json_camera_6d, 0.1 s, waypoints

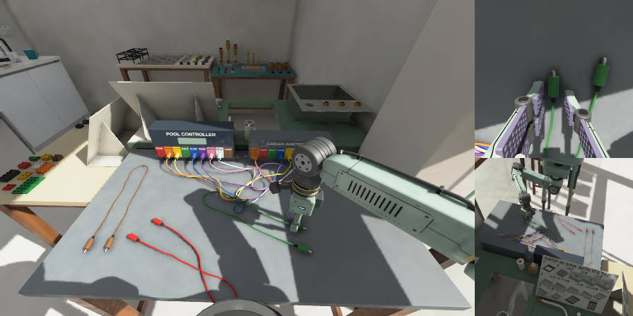R 171 189 540, 3 78 62, -32 60 -74, 27. Base. Camera 517, 0 -78 -63
{"arm": {"position": [0.171, 0.189, 0.540], "rotation": [0.948, 0.170, -0.269, -0.316, 0.596, -0.738], "gripper": 0.027}, "base": [0.000, 0.000, 0.000]}

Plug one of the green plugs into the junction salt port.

{"arm": {"position": [0.171, 0.197, 0.547], "rotation": [0.947, 0.171, -0.271, -0.319, 0.598, -0.736], "gripper": 0.027}, "base": [0.000, 0.000, 0.000]}
